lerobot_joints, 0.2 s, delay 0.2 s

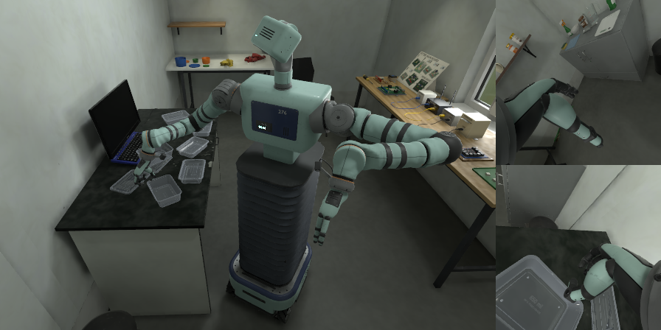R joints -12 46 18 115 67 -95 57, 339 -477 104, -15 10 -98, 89 -41 -18, 15, tips 14 21 91, 14 59 92, 5 36 63. L joints 38 90 -26 134 89 -84 83, 420 300 303, 0 0 -100, -100 0 0, 81, tips 13 10 103, 18 -89 104, 3 -90 105. Torso joints 281. Base. Camera 981 372 881, -72 -39 -57, -48 88 0
{"right_j1.pos": -11.8, "right_j2.pos": 45.8, "right_j3.pos": 17.5, "right_j4.pos": 115.2, "right_j5.pos": 67.4, "right_j6.pos": -94.5, "right_j7.pos": 57.4, "right_grip.pos": 18, "right_thumb_x.pos": 14.3, "right_thumb_y.pos": 20.6, "right_thumb_z.pos": 90.6, "right_index_x.pos": 14.0, "right_index_y.pos": 59.0, "right_index_z.pos": 91.6, "right_middle_x.pos": 5.2, "right_middle_y.pos": 36.5, "right_middle_z.pos": 62.8, "left_j1.pos": 37.9, "left_j2.pos": 90.5, "left_j3.pos": -26.0, "left_j4.pos": 133.6, "left_j5.pos": 89.0, "left_j6.pos": -83.9, "left_j7.pos": 83.3, "left_grip.pos": 100, "left_thumb_x.pos": 12.7, "left_thumb_y.pos": 10.3, "left_thumb_z.pos": 103.3, "left_index_x.pos": 17.8, "left_index_y.pos": -89.0, "left_index_z.pos": 104.3, "left_middle_x.pos": 3.4, "left_middle_y.pos": -89.5, "left_middle_z.pos": 105.2, "t1.pos": 280.6, "forward.pos": 0.0, "left.pos": 0.0, "turn_left.pos": 0.0}

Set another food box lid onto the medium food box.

{"right_j1.pos": -11.8, "right_j2.pos": 45.8, "right_j3.pos": 17.5, "right_j4.pos": 115.2, "right_j5.pos": 67.4, "right_j6.pos": -94.5, "right_j7.pos": 57.3, "right_grip.pos": 14, "right_thumb_x.pos": 14.4, "right_thumb_y.pos": 19.3, "right_thumb_z.pos": 90.0, "right_index_x.pos": 15.4, "right_index_y.pos": 51.0, "right_index_z.pos": 89.8, "right_middle_x.pos": 5.2, "right_middle_y.pos": 36.4, "right_middle_z.pos": 61.7, "left_j1.pos": 38.0, "left_j2.pos": 90.4, "left_j3.pos": -26.0, "left_j4.pos": 133.6, "left_j5.pos": 89.0, "left_j6.pos": -83.9, "left_j7.pos": 83.3, "left_grip.pos": 100, "left_thumb_x.pos": 12.7, "left_thumb_y.pos": 10.2, "left_thumb_z.pos": 103.3, "left_index_x.pos": 17.8, "left_index_y.pos": -89.0, "left_index_z.pos": 104.3, "left_middle_x.pos": 3.4, "left_middle_y.pos": -89.5, "left_middle_z.pos": 105.3, "t1.pos": 280.6, "forward.pos": 0.0, "left.pos": 0.0, "turn_left.pos": -0.3}
